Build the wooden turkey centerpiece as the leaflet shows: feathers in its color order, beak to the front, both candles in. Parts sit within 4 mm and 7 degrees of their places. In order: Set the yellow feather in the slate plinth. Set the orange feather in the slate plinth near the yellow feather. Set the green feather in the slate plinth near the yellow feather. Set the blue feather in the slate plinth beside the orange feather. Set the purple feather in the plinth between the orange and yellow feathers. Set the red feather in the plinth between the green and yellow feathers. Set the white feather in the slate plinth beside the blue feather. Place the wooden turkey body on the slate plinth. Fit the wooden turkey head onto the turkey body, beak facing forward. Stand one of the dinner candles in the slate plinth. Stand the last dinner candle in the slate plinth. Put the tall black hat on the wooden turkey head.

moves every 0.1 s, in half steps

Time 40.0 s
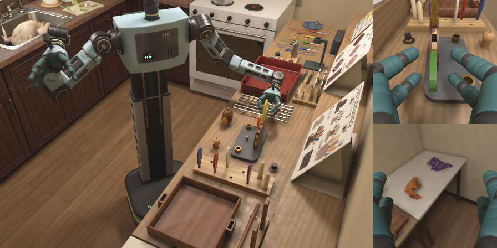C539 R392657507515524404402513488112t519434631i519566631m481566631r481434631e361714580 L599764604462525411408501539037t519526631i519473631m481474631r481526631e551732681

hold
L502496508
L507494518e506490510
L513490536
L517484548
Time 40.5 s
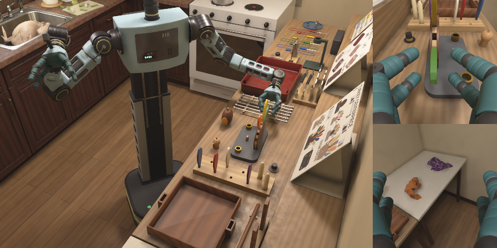C539 R392657507515524404402513488112t519434631i519566631m481566631r481434631e361714580 L601763608462525411408501539037t519526631i519474631m481474631r481526631e552731683

L520470553
L519454549502500498500
L511434536504500498500
L496422516508502498500
L472426491510502496500
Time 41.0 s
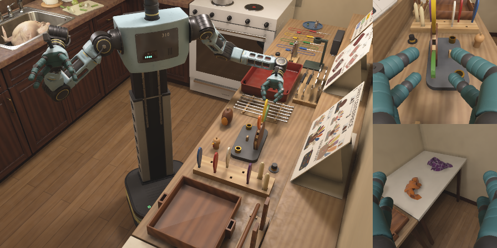C539 R392657507515524404402513488112t519434631i519566631m481566631r481434631e361714580 L603750616463529412408501539037t519526631i519474631m481474631r481526631e552726689

L449438468510502496500
L426460448510502496500
L408480435510504496500e463502521
L398492427510504496500e465502519
L394496425510502496500
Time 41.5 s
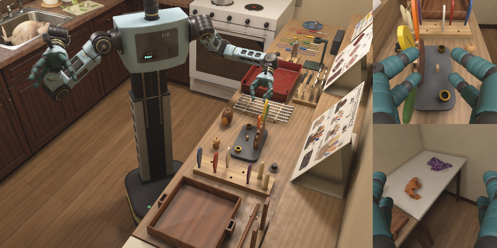C539 R392657507515524404402513488112t519434631i519566631m481566631r481434631e361714580 L587744605463538415409501541037t519526631i519474631m481474631r481526631e545726695

L394498423510502496500
L394498423510502496500
L392498423512502496500
L394498423512502496500
L394496423510502496500
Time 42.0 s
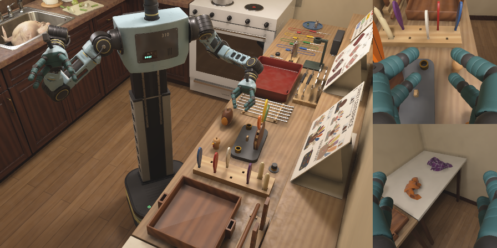C539 R392657507515524404402513488112t519434631i519566631m481566631r481434631e361714580 L561744585463548420409501542037t519526631i519474631m481474631r481526631e543726696

L394496425510502496500
L392496425510502496500
L394498425510502496500
L400502425510502496500
L410506429510502496500
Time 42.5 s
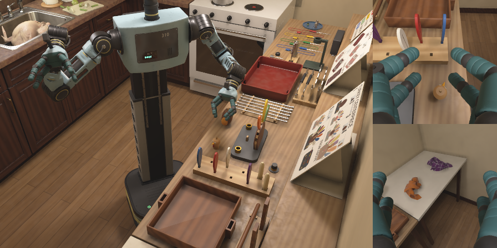C539 R392657507515524404402513488112t519434631i519566631m481566631r481434631e361714580 L537744568464556425410500543037t519526631i519474631m481474631r481526631e550730686

L426514434
L440522438504502498500
L454532443
L464538445
L470542447
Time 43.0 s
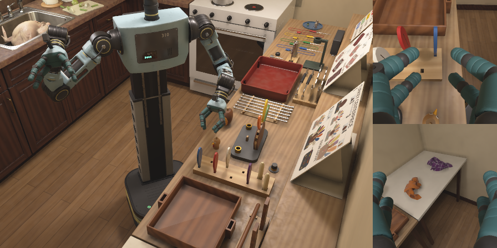C539 R392657507515524404402513488112t519434631i519566631m481566631r481434631e361714580 L525751554464559427410500544037t519526631i519474631m481474631r481526631e550737670

L474544449
L477540453
L479536459
L483528468
L489520478
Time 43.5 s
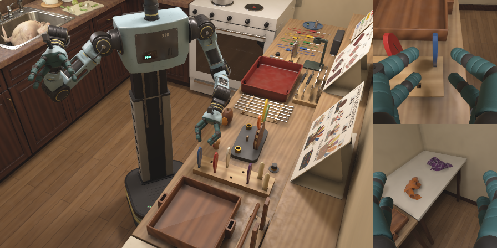C539 R392657507515524404402513488112t519434631i519566631m481566631r481434631e361714580 L520759545464558427410500544037t519526631i519474631m481474631r481526631e545741660

L494510490
L498504498
hold
hold
L498502496t500495500i500505500m500505500r500495500
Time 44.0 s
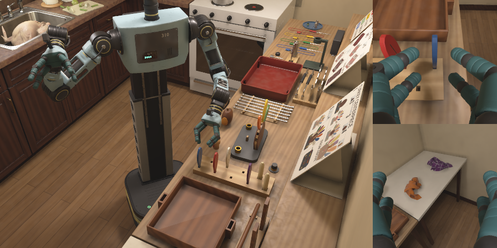C539 R392657507515524404402513488112t519434631i519566631m481566631r481434631e361714580 L520760543464558427410500544037t519526631i519474631m481474631r481526631e544742659

L496508490
L491516480i500505500m500505500
L487524472t500496500i500505500m500505500r500495500
L483528468t500496500i500505500m500505500r500495500
L483526468t500496500i500505500m500505500
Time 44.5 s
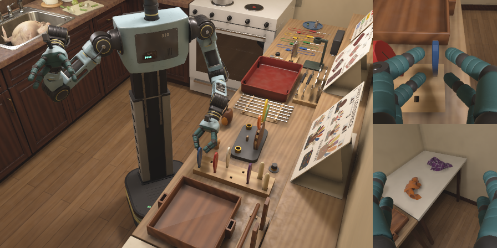C539 R392657507515524404402513488112t519434631i519566631m481566631r481434631e361714580 L517765538464558427410500544022t519519631i519481631m481481631r481519631e542743654

L485522474t500496500i500505500m500505500r500495500
L491514482500500500500t500496500i500505500m500505500r500495500
Lt500496500i500505500m500505500
L500502500t500496500i500505500m500505500r500495500
Lt500496500i500505500m500505500r500495500
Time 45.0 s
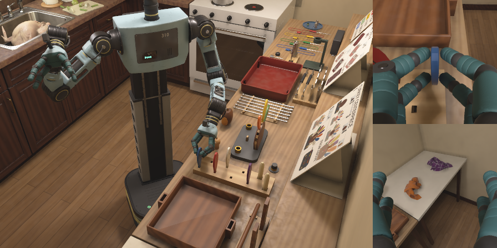C539 R392657507515524404402513488112t519434631i519566631m481566631r481434631e361714580 L515767534464559427410500544010t519513631i519488631m481488631r481513631e540743650

Lt500496500i500505500m500505500
Lt500496500i500505500m500505500r500495500
Lt500499500i500502499m500502499r500498499
Lt500496498i500508496m500508496r500492496
Lt500492496i500513493m500514493r500487493
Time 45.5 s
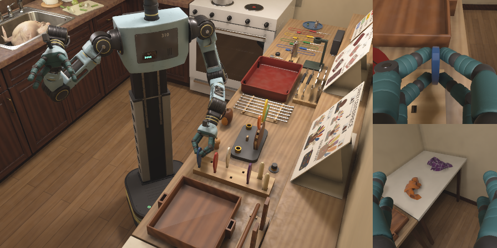C539 R392657507515524404402513488112t519434631i519566631m481566631r481434631e361714580 L515767534464559427410500544005t519511631i519491631m481490631r481511631e540743650

Lt500490495i500516492m500517492r500484492
hold
Lm500515492r500485493
L500498502
L500490502
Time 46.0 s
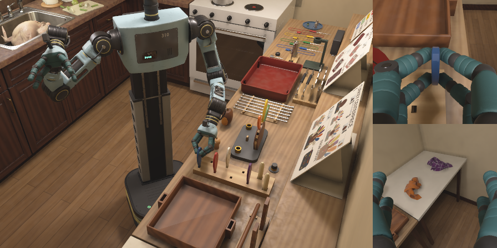C539 R392657507515524404402513488112t519434631i519566631m481566631r481434631e361714580 L515767534464559427410500544003t519510630i519491631m481491631r481510630e540743650

L500482502
L502466502
L502452502
L506440504502500500500
L514434504504500498500
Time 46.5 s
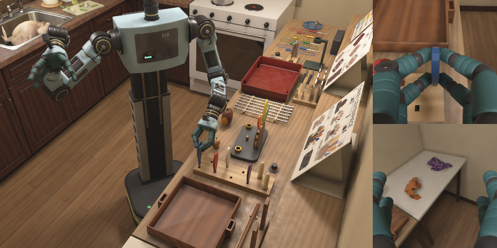C539 R392657507515524404402513488112t519434631i519566631m481566631r481434631e361714580 L516758534464559428410500544003t519510630i519491631m481491630r481510630e541743649

L530438505510500496500
L550446507518498491500
L572458510526498489500
L590466513532498485500
L602474515536498485500
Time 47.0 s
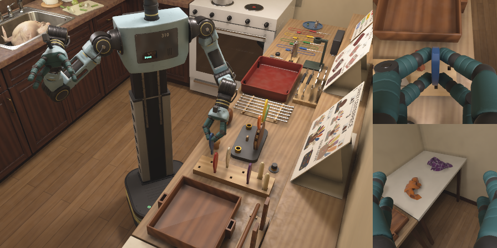C539 R392657507515524404402513488112t519434631i519566631m481566631r481434631e362714580 L530748536471573439410500543003t519510630i519491631m481491630r481510630e549739641

L608476515540498483500
L610476515540498483500
L610474515540498483500
L610476515539498481500
L606478515539498481500
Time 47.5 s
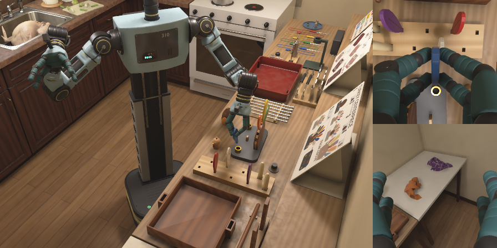C539 R392657507515524404402513488112t519434631i519566631m481566631r481434631e362714580 L552744539481590461409500542003t519510630i519491631m481491630r481510630e561728629

L603482517538498483500
L593490519532496485500
L575500524524498489500e530460485
L555508524518498491500e530468503
L533512523e522480511
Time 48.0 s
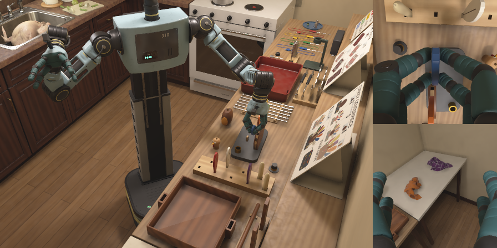C539 R392657507515524404402513488112t519434631i519566631m481566631r481434631e362714580 L572743544492598483409500540003t519510630i519491631m481491630r481510630e569718624

L519514519
hold
L502504506500500498500
hold
hold
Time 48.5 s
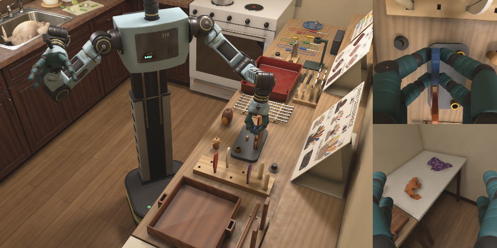C539 R392657507515524404402513488112t519434631i519566631m481566631r481434631e362714581 L574745545493598484408500540003t519510630i519491631m481491630r481510630e570717626

hold
L500500504
L500502506502502502500
L502506508502502504500
L502508508
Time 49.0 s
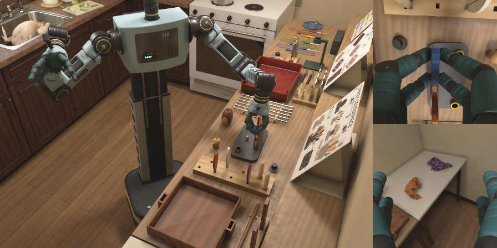C539 R392657507515524404402513488112t519434631i519566631m481566631r481434631e362714581 L574745546492599485409499541003t519510630i519491631m481491630r481510630e570717626

L504508510
L504508512
L504508512
L504508512
L504508510
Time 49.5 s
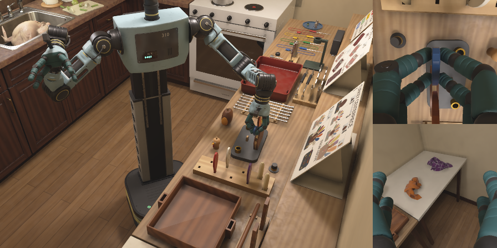C539 R392657507515524404402513488112t519434631i519566631m481566631r481434631e362714581 L575748548492598485409499541003t519510630i519491630m481491630r481510630e571718628

L502508510
L502508510
L502508512
L504510512
L504510512
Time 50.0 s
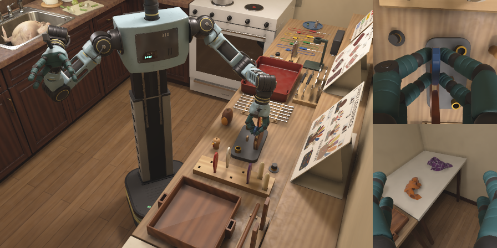C539 R392657507515524404402513488112t519434631i519566631m481566631r481434631e362714581 L576749549492598485409499541003t519510630i519491630m481491630r481510630e571719630

L504508510
L502508510
L502508510
hold
hold
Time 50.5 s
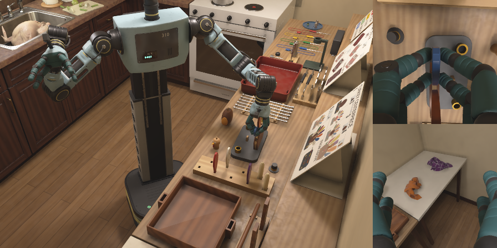C539 R392657507515524404402513488112t519434631i519566631m481566631r481434631e362714581 L576751551492598485409499541003t519510630i519491630m481491630r481510630e571720632

L500500504
hold
hold
Lt500496498i500508497m500507497r500492497
Lt499500500i500499500m500500501r500500499
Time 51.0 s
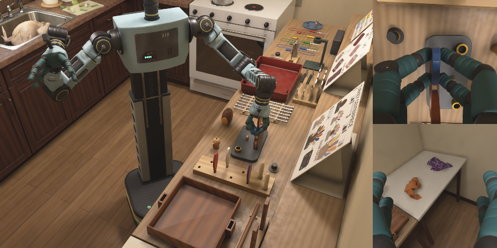C539 R392657507515524404402513488112t519434631i519566631m481566631r481434631e362714581 L576751551492598485409499541004t519511630i519491631m481491631r481510630e571720632

Lt500502500i500498500m500498500r500502500
Lt500504500i500496500m500496500r500504500
Lt500511500i500488500m500488499r500511500
Lt500515501i500484500m500484500r500515501
Lt500511500i500487500m500487500r500512500
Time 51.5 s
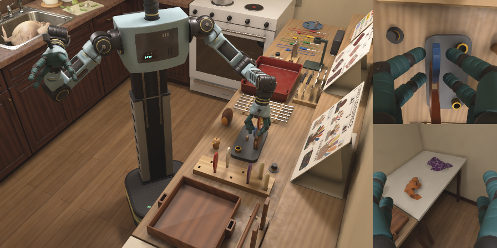C539 R392657507515524404402513488112t519434631i519566631m481566631r481434631e362714581 L576752551492599485409498541028t518523631i519479631m481479631r481521631e571720632

Lt500506500m500493500r500507500
Lt500501500
hold
L500494504
L500486504
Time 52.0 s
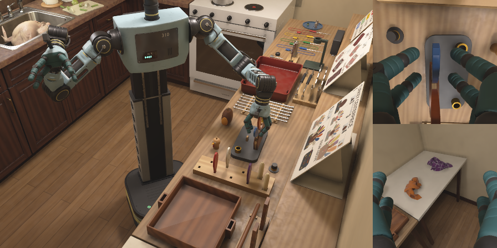C539 R392657507515524404402513488112t519434631i519566631m481566631r481434631e362714581 L576751551492599485409498541036t518526631i519474631m481474631r481526631e571720632

L502472506
L502454508
L502444502498500500500e520472491
L498442486496502502500e524462485
L493452460490502504500e517460471
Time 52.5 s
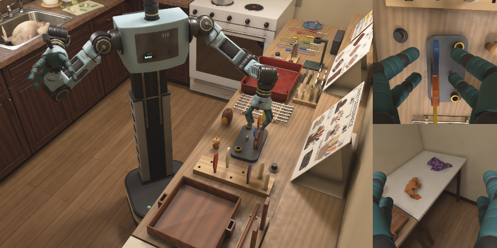C539 R392657507515524404402513488112t519434631i519566631m481566631r481434631e362714580 L576741550491598483409499542036t518526631i519474631m481474631r481526631e574715631

L484468430486502506500e499470454
L479488407480502509500
L473504393476502511500
L473526393474502511500
L475550403474502509500
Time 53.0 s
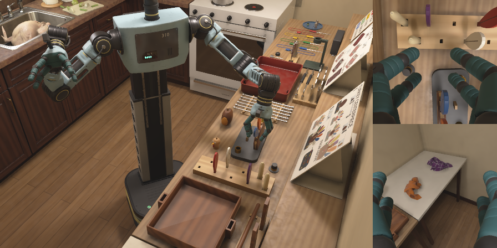C539 R392657507515524404402513488112t519434631i519566631m481566631r481434631e362714581 L571741528483594469410498543036t518526631i519474631m481474631r481526631e570711619

L478568419476502507500
L482576437478500505500
L487568456482500505500
L491552474
L496532488
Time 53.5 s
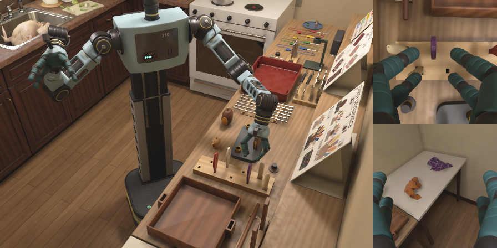C539 R392657507515524404402513488112t519434631i519566631m481566631r481434631e362714581 L568755515479589459410499544036t518526631i519474631m481474631r481526631e563714613

L498514496
hold
hold
hold
L498506500t500495500i500504500m500504500r500496500
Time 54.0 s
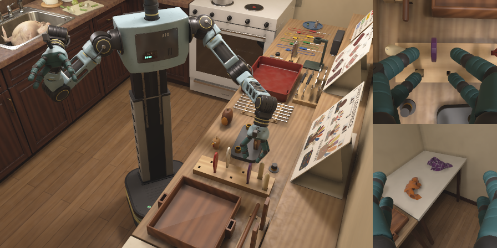C539 R392657507515524404402513488112t519434631i519566631m481566631r481434631e362714581 L567756515479588458410500544036t518526631i519474631m481474631r481526631e562715613

L498512496
L494524488i500505500m500504500r500496500
L492534484498500500500t500495500i500504500m500504500r500496500
L491542482t500495500i500504500m500504500r500496500
L489544482i500504500m500504500r500496500
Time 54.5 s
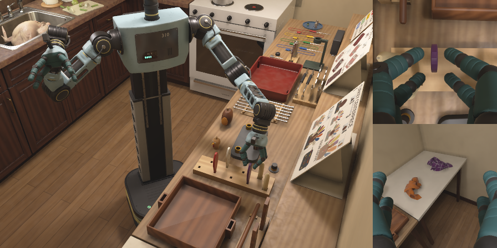C539 R392657507515524404402513488112t519434631i519566631m481566631r481434631e362714581 L566763511479588458410500544022t518518631i519480631m481480631r481520631e560715610

L494534486t500495500i500504500m500504500r500496500
L494522490t500495500i500504500m500504500r500496500
L498510496t500495500i500504500m500504500r500496500
Lt500495500i500499500m500504500r500496500
Lt500495500m500504500r500496500
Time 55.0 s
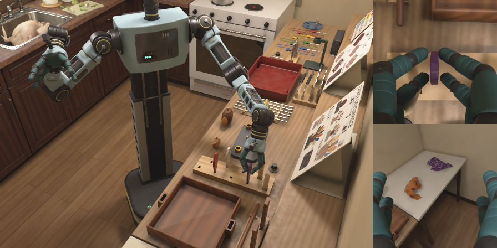C539 R392657507515524404402513488112t519434631i519566631m481566631r481434631e362714581 L565767509479588458410500544011t518512631i519484631m481485631r481515631e557714607

Lt500495500m500504500r500496500
Lt500495500m500504500r500496500
L500500504t500499500i500501500m500501500r500499500
Lt500496498i500508498m500506498r500494498
Lt500493496i500514495m500512494r500489495
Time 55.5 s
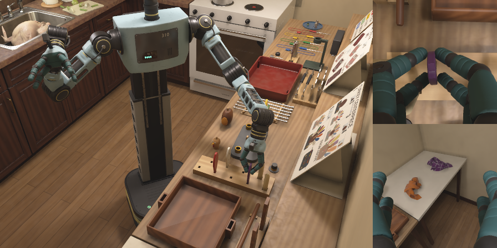C539 R392657507515524404402513488112t519434631i519566631m481566631r481434631e362714581 L565767509479588457410500544006t518506631i519485630m481489631r481510630e557714607

Lt500490495i500516494m500515493r500486493
Lr500487494
Lt500492496
L500496504
L502490504
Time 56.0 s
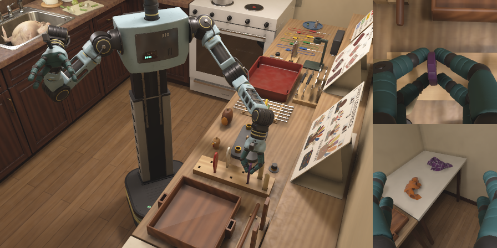C539 R392657507515524404402513488112t519434631i519566631m481566631r481434631e362714581 L565767509479588457410500544003t518506630i519486630m481490630r481509630e557714607

L502480504
L500462502
L500446504
L498432508
L494424516
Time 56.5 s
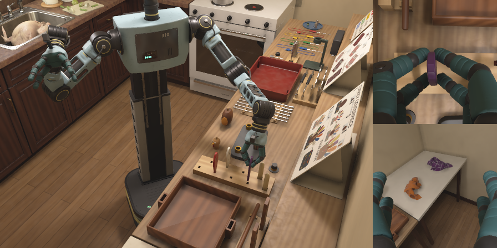C539 R392657507515524404402513488112t519434631i519566631m481566631r481434631e362714581 L565757510480588457410501544003t518506630i519486630m481490630r481509630e559713608

L487420532
L479418549e533508537
L472418569e538512551
L464418583500498502500
L463418593
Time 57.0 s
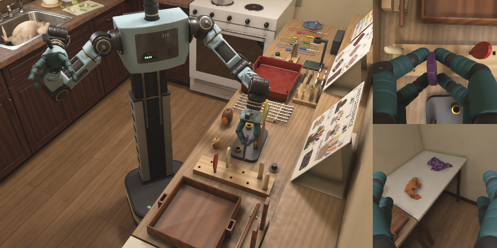C539 R392657507515524404402513488112t519434631i519566631m481566631r481434631e361714580 L560740521480588456410501543003t518506630i519486630m481490630r481509630e566716618

L467424599
L479438603502500502500
L493454608
L513472616
L528486621502500502500
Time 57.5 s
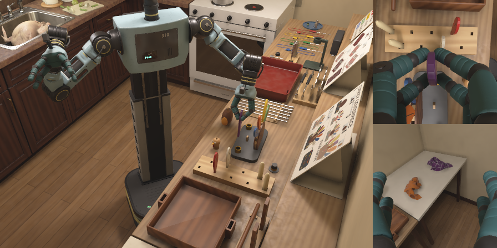C539 R392657507515524404402513488112t519434631i519566631m481566631r481434631e362714580 L557727546481588456409501542003t518506630i519486630m481490630r481509630e573718634

L544494619
L555498612504498502500
L573500598
L586502579
L596506561502500500500
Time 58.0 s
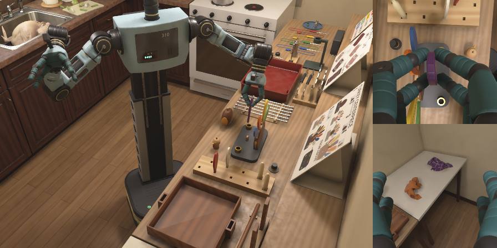C539 R392657507515524404402513488112t519434631i519566631m481566631r481434631e362714580 L572727568480588456409500541003t518506630i519486630m481490630r481509630e578716657

L597510547
L581520534
L559526524
L532528513
L514522508500498498500
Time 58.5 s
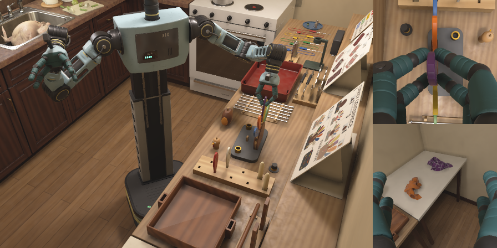C539 R392657507515524404402513488112t519434631i519566631m481566631r481434631e362714580 L587731574480588456409500541003t518506630i519486630m481490630r481509630e577716664

L502514504
hold
hold
L500500502
hold
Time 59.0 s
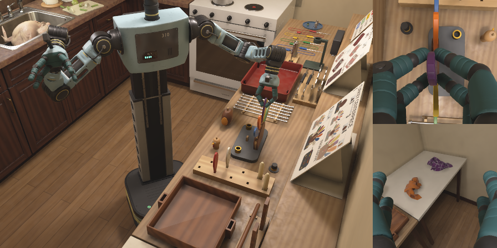C539 R392657507515524404402513488112t519434631i519566631m481566631r481434631e362714580 L587733574481588456409500540003t518506630i519486630m481490630r481509630e576716665

hold
L498500502500504498500
L496502502500508496500
L494504502500510494500
L496504502500508494500
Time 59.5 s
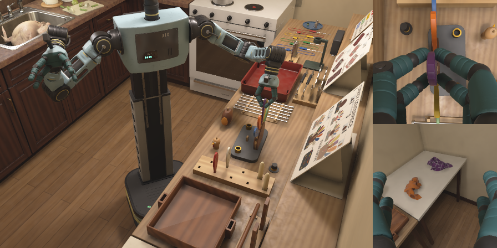C539 R392657507515524404402513488112t519434631i519566631m481566631r481434631e362714580 L586734574481588457411503545003t518506630i519486630m481490630r481509630e577716665

L496506502498506496500
L498510502
L498512502
L500512502
L500512502
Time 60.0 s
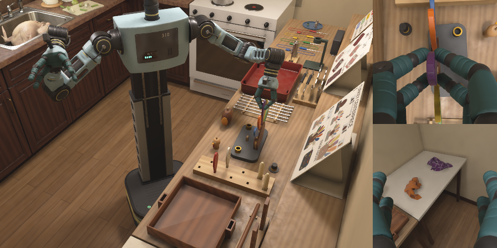C539 R392657507515524404402513488112t519434631i519566631m481566631r481434631e362714580 L586736574482588457411504546003t518506630i519486630m481490630r481509630e576717665

L500512502
L498512502
L498512502
L498512502
L500514502
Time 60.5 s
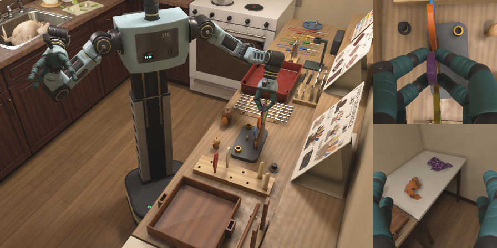C539 R392657507515524404402513488112t519434631i519566631m481566631r481434631e361714580 L586739574482588457411504546003t518506630i519486630m481490630r481509630e575718666

L500514502
L500512502
L500512502
L500510502
L498508502
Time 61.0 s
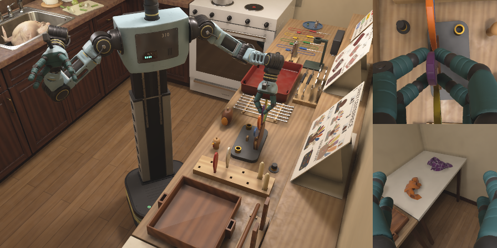C539 R392657507515524404402513488112t519434631i519566631m481566631r481434631e361714580 L586742574482588457411504546003t518506630i519486630m481490630r481509630e574719667

hold
Lt500493497m500514493r500489495
L500502502
hold
Lt500495498i500510496m500510495r500491496
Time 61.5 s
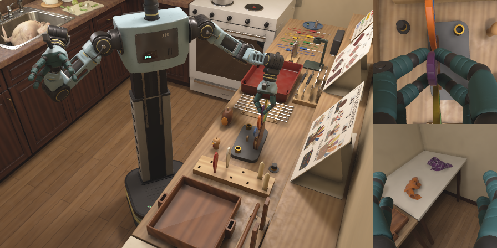C539 R392657507515524404402513488112t519434631i519566631m481566631r481434631e362714580 L586742574482588457411504546003t518506630i519486630m481490630r481509630e574719667

Lt500498499i500503499m500504499r500497499
Lt500501500i500499500m500499500r500501500
Lt500503500i500497500m500497500r500503500
Lt500505500i500495500m500495500r500505500
Lt500520500i500483500m500483500r500517500
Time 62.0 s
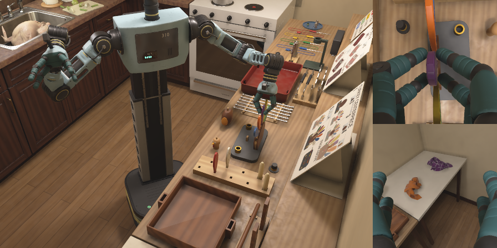C539 R392657507515524404402513488112t519434631i519566631m481566631r481434631e361714580 L586742574482588457411504546011t518510630i519483630m481486630r481513630e574719667

Lt500518501i500486501m500486501r500514501
Lt500513501i500492501m500490501
Li500500501
Lt500501500
L500498504i500502500
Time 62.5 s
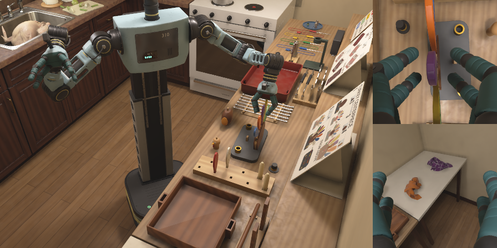C539 R392657507515524404402513488112t519434631i519566631m481566631r481434631e361714580 L586742574482588457411504546037t518526631i519473631m481474631r481525631e574719667

L502492506
L502484510
L504470516
L505456520
L501444518502500500500
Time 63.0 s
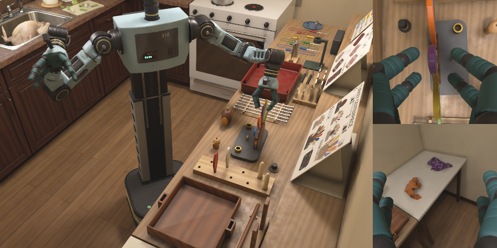C539 R392657507515524404402513488112t519434631i519566631m481566631r481434631e362714580 L587738576482588457411504546036t518526631i519474631m481474631r481525631e575718668

L492438508
L476438489506500500500
L457440467508500498500
L438446446508500498500
L424454432510500496500e523474413
